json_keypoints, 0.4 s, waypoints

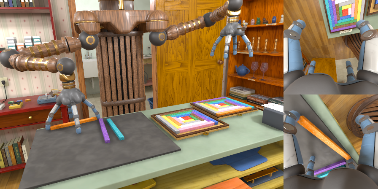R 465 -386 23, 1 0 -100, -15 99 0, 195, tips 0 -120 172, 108 0 178, 0 121 172, -112 0 177. L 465 552 298, 0 0 -100, 57 -82 0, 195, tips 0 110 179, 110 0 179, 0 -110 179, -110 0 179. Camera 1461 -349 418, -91 30 -27, 32 95 -4
{"right": {"points": [464.1, -385.9, 142.6, 481.3, -492.0, 22.5, 448.2, -279.2, 22.7], "thumb": [0.0, -120.5, 172.3], "index": [107.8, 0.0, 178.0], "middle": [0.1, 121.4, 172.2], "ring": [-112.1, -0.3, 176.7]}, "left": {"points": [465.0, 552.4, 417.7, 526.4, 463.8, 297.8, 403.4, 640.6, 297.6], "thumb": [0.0, 109.7, 178.8], "index": [109.8, 0.0, 178.8], "middle": [0.0, -109.7, 178.9], "ring": [-109.8, 0.0, 178.8]}}

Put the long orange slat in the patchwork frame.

{"right": {"points": [466.7, -383.0, 172.6, 484.1, -489.6, 52.8, 449.9, -276.9, 52.3], "thumb": [1.0, -113.5, 175.3], "index": [107.7, 0.0, 178.1], "middle": [0.1, 110.0, 177.3], "ring": [-108.4, -0.3, 178.0]}, "left": {"points": [464.4, 552.5, 417.7, 526.0, 463.9, 297.9, 402.9, 640.6, 297.5]}}
